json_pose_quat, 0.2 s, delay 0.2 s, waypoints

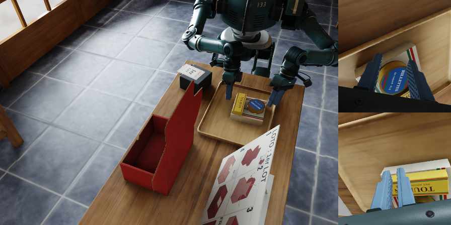R 590 22 88, 25 8 -96, -97 7 -25, 9. L 578 205 89, 36 -17 -92, 76 -52 40, 38. Base. Camera 1523 118 925, -65 -26 -71, -34 94 -4
{"right": {"position": [0.590, 0.022, 0.088], "rotation": [0.119, -0.679, 0.722, -0.060], "gripper": 0.009}, "left": {"position": [0.578, 0.205, 0.089], "rotation": [0.164, 0.864, 0.461, 0.123], "gripper": 0.038}, "base": [0.000, 0.000, 0.000]}

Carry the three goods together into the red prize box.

{"right": {"position": [0.590, 0.021, 0.088], "gripper": 0.010}, "left": {"position": [0.578, 0.210, 0.088], "rotation": [0.129, 0.739, 0.658, 0.069]}, "base": [0.000, 0.001, 0.000]}
